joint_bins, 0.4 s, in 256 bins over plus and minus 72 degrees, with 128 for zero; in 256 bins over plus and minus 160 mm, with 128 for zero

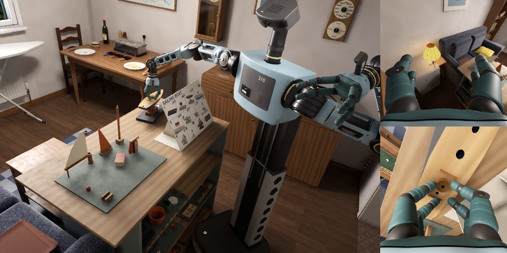R joints 10 87 -42 52 -65 65 -23, 294 -691 141, 4 9 -99, -93 36 0, 23, tips 19 -20 131, 19 19 131, -19 16 131, -19 -16 131. L joints 116 127 -51 134 -65 72 -79, 306 407 646, 94 -10 -33, -9 -100 2, 112, tips 19 66 131, 19 -66 131, -19 -66 131, -19 66 131. Torso joints 928. Base. Camera 900 751 924, -45 -71 -54, -87 49 8

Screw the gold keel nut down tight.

128 128 128 128 128 128 128 8 128 146 119 128 101 110 128 103 113 128 152 113 128 128 128 128 128 128 128 255 128 128 128 128 128 128 128 128 128 128 128 128 128 128 128 128
